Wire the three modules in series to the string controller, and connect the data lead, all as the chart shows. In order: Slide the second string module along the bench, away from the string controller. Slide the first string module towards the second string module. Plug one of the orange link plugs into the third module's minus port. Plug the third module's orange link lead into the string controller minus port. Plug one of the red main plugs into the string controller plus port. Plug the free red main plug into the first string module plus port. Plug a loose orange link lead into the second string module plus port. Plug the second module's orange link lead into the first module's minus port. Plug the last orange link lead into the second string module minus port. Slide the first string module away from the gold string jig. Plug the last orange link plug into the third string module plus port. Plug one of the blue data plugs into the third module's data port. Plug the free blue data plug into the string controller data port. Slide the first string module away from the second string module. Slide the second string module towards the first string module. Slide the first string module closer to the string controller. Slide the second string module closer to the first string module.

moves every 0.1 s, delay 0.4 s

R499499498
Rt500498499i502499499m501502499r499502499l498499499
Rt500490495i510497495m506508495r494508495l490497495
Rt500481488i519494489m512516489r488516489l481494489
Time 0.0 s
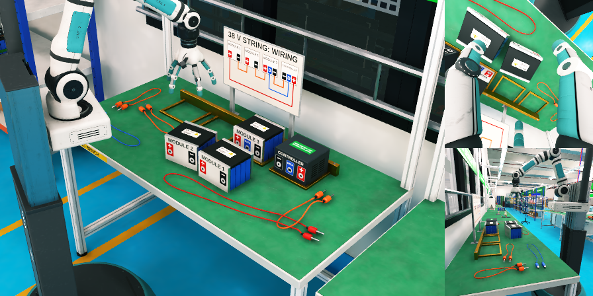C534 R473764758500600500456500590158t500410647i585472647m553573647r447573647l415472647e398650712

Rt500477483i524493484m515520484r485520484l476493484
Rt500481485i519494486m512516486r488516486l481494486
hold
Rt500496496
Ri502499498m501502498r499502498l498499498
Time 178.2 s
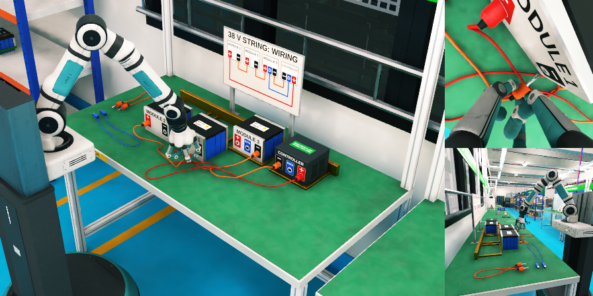C534 R469841750517597518568501427018t500487650i482508592m510516646r491517646l474492608e393702727

R503499503
R503499503
R503499503
R504499503
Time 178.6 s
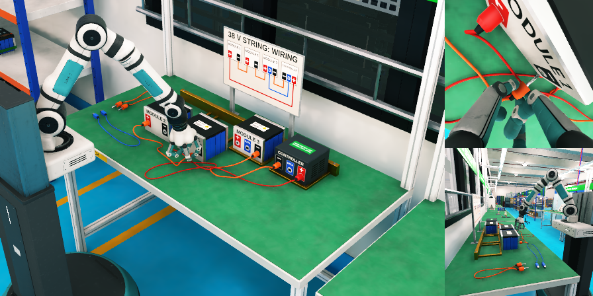C534 R470840751518597518567501425018t500487650i482508592m510516646r491517646l474492608e394702727

R503500504
R503499504
R503499504
R504499504
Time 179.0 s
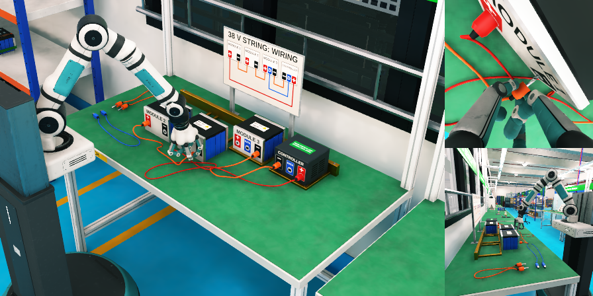C534 R471840753518597517566501425018t500487650i482508592m509517646r491517646l474492608e394703728

R500499500
hold
R499500499
hold
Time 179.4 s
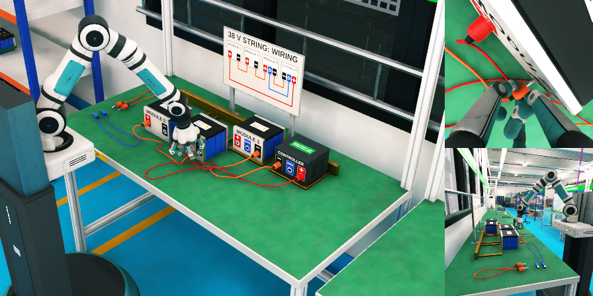C534 R473840754518597517566501425018t500488650i482508592m509517645r490517646l474492608e395703729

hold
hold
R500499500
R500499501498501502500
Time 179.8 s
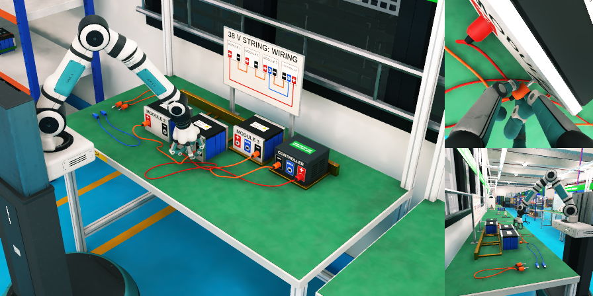C534 R473840754518597517566501425018t500488650i482508592m509517645r490517646l474492608e395703729

R501498503497502503500
R502498504497502503500
R504498504498502502500
R505498505
R506498506
hold
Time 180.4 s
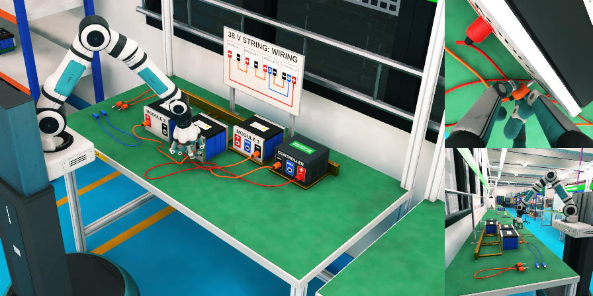C534 R473840755516598515565501424018t500488650i482508592m509517645r490517646l474492608e396704729

Rt500510494
Rt500512493
Rt500514492
Rt500518490i501500501
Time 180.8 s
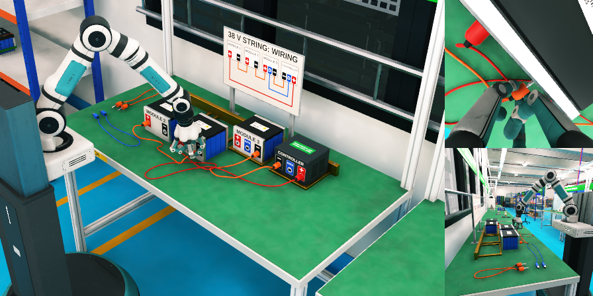C534 R473840755513598513564501423019t500488650i482508592m508518645r489518646l474492608e397705730

Rt500522488r510484490
Rt500524486
R502499503502499498500
R501500501504498496500
R501501500504497496500t500508495
R501502499504497496500t500509494
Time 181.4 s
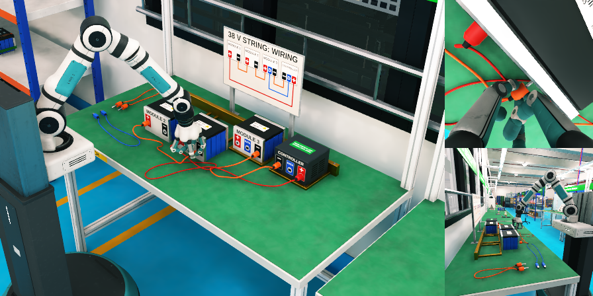C534 R474840755514598513564501423019t500487650i482508591m507517645r488517646l474492608e397705730

R501501499503497496500t500511494
R501501501503498497500t500516491r510486491
R502501503t500522488
R503500504t500526485
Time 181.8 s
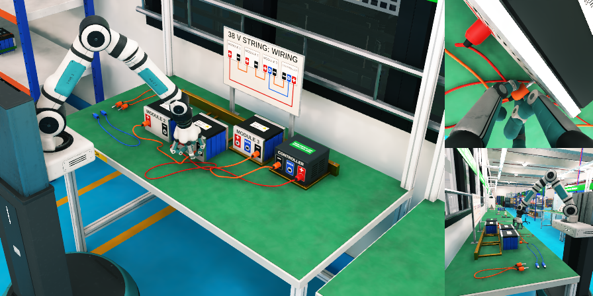C534 R474840755517597517566502425019t500488650i482508592m507518645r488518646l474492608e396704729

R503500504
hold
R503500503500500499500
Rt500512493
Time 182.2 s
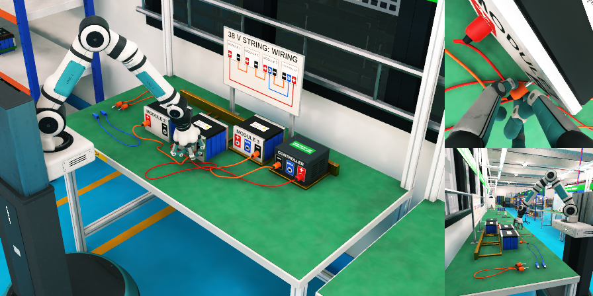C534 R474840755520596522568502427018t500486650i482508592m506516644r488515646l474492608e396704728

Rt500515491
Rt500494500m505506499r495507500
Rt500486501m504506499r496507499
Rt500485502m504507499
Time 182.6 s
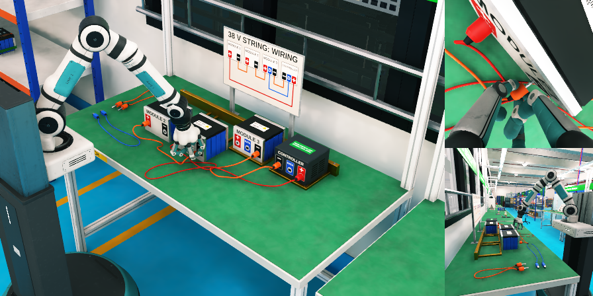C534 R474840755520596522568502427018t500487650i482508592m506517645r488516646l474492608e396704728

Rt500485501m504507499r496508499
Rt500488500m504506501r499503500
R499499499t500494499m503503501r500499501
Rt500500499m502500502r502497501
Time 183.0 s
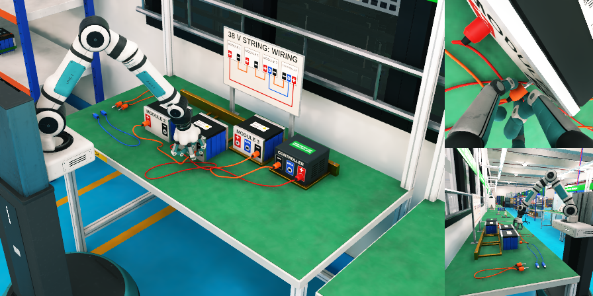C534 R475840755521595521568502427026t500482650i482508592m508519643r485520645l474492608e396704728

Rt500506497m502497502r502497501
Rt500508496m502497502
Rt500507496m502497502r501499501
Rt500505497
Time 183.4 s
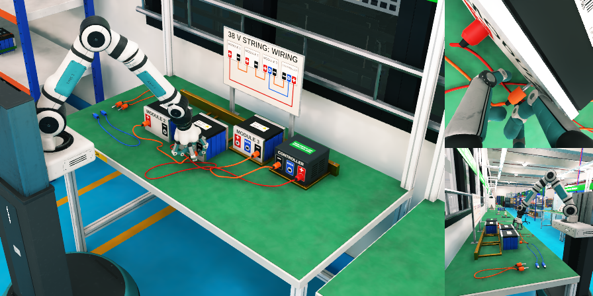C534 R475841756521595522568502427046t500465651i482508592m512526643r482525645l474492608e396704728

hold
Rm500499500
hold
hold
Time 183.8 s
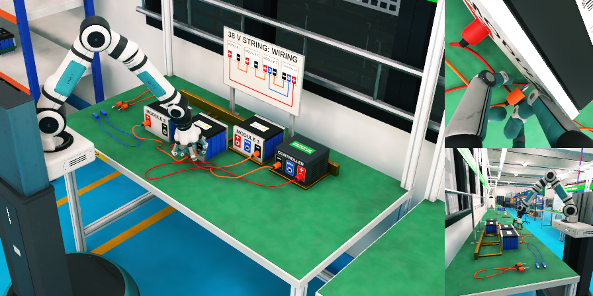C534 R475841756521595522568502427039t500472648i482508592m514523646r484522646l474492608e396704728

R498501498503500496500
R496503496506500492500
R496503495506500491500
R496502496505500493500
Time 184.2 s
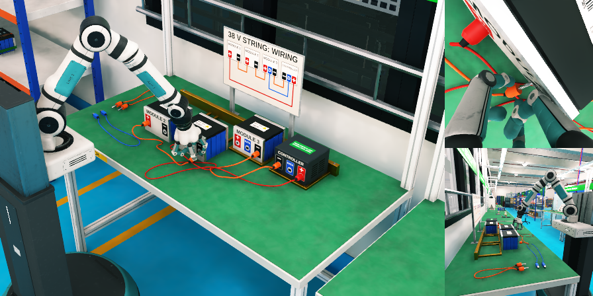C534 R475841756521595522568502427036t500475645i482508592m515522647r484522647l474492608e396704728

R497502496505500494500
R497503497505500494500
R497504497505500493500
R498504498505500493500
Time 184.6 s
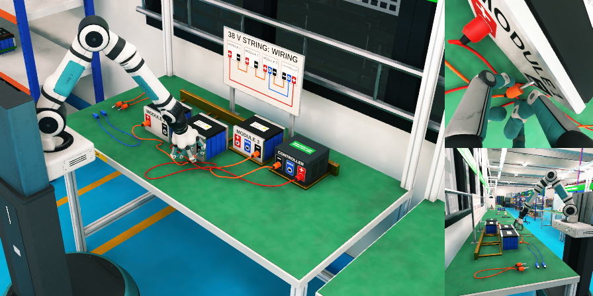C534 R474842755529592527568500427036t500475645i482508592m515522647r484522647l474492608e395703727

R499504497505500493500
R498504498505500493500
R498504498504500493500
R498504498504500493500
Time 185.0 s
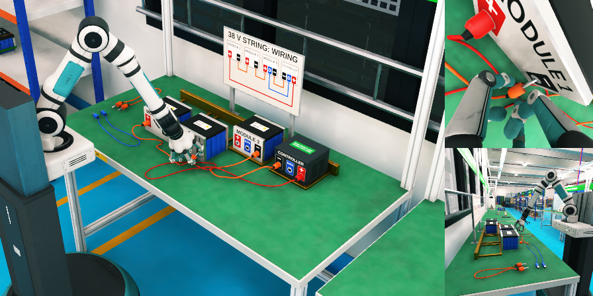C534 R473843754536587533568500427036t500475645i482508592m515522647r484522647l474492608e396703725

R499503497504501494500
R499502497503501496500
R500500499
hold
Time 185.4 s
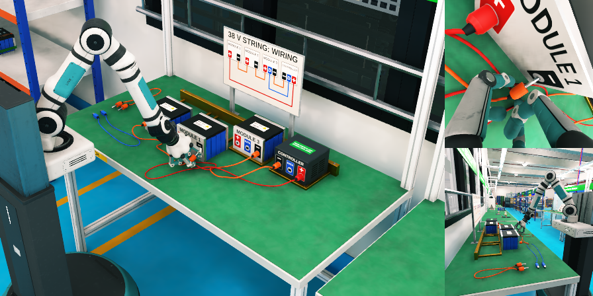C534 R473845753546580540568497427036t500475645i483508592m515522647r484522647l474492608e398705724

hold
Rt500506500m497494500r503495500
Rt500513500m496493501r505493500
Rt500516498m493489496r508489495
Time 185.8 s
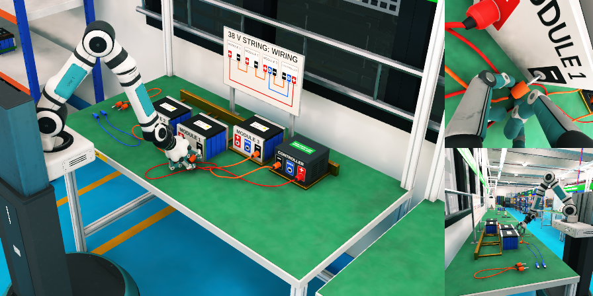C534 R473846753551575542567496426036t500475645i483508592m515522647r485521647l474492608e400706723

Rt500518494m491488494r509488493
Rt500521490m490487492r509487491
Rt500523487m490487491r509487491
Rr508486491
